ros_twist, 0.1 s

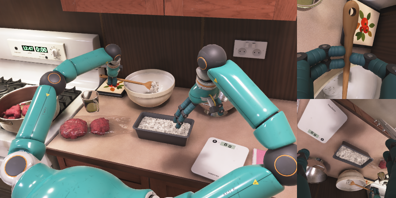R 362 -257 291, 21 14 -97, -57 82 0, 126, tips 0 -75 146, 12 74 147, -12 74 147. L 750 240 153, 45 30 -84, 86 12 50, 5, tips 0 13 129, 12 -9 130, -12 -9 130. Camera -362 -377 836, 78 31 -54, 33 -94 -6

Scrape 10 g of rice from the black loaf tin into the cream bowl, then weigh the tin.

right_twist: {linear: {x: 0.000, y: 0.001, z: 0.000}, angular: {x: 0.00, y: 0.00, z: 0.00}}
right_gripper: {position: 0.126}
right_thumb: {thumb_x: 0.000, thumb_y: 0.000, thumb_z: 0.000}
right_index: {index_x: 0.000, index_y: 0.000, index_z: 0.000}
right_middle: {middle_x: 0.000, middle_y: 0.000, middle_z: 0.000}
left_twist: {linear: {x: 0.036, y: -0.028, z: -0.001}, angular: {x: 0.66, y: -0.28, z: -0.08}}
left_gripper: {position: 0.000}
left_thumb: {thumb_x: 0.000, thumb_y: 0.000, thumb_z: 0.000}
left_index: {index_x: 0.000, index_y: 0.000, index_z: 0.000}
left_middle: {middle_x: 0.000, middle_y: 0.000, middle_z: 0.000}
